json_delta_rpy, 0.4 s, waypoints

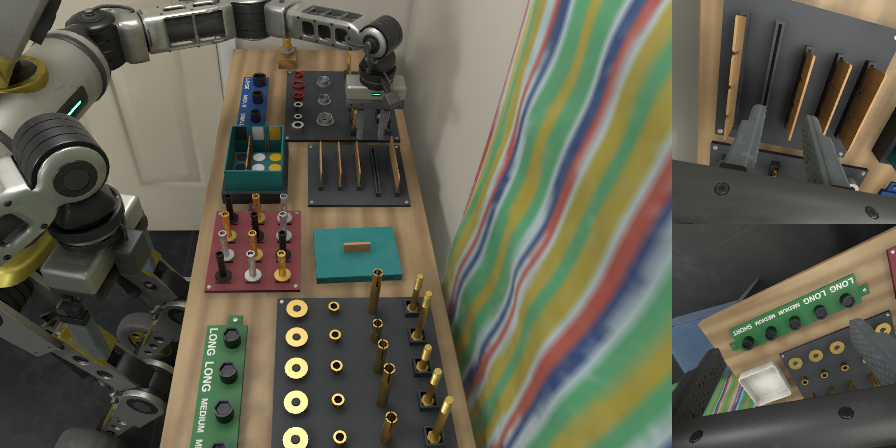R 342 -306 270, 0 0 -100, 0 100 0, 110. L 562 282 112, -1 0 -100, -98 -21 1, 33. Base. Camera 619 -617 777, -9 68 -72, 99 17 4

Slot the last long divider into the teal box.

{"right": {"position": {"x": 0.7, "y": -0.2, "z": -0.1}}, "left": {"position": {"x": 56.2, "y": 12.8, "z": -9.8}, "rotation": {"roll": 0.6, "pitch": -0.4, "yaw": -0.1}}, "base": {"forward": -0.5, "left": 0.0, "turn_left": 0.0}}
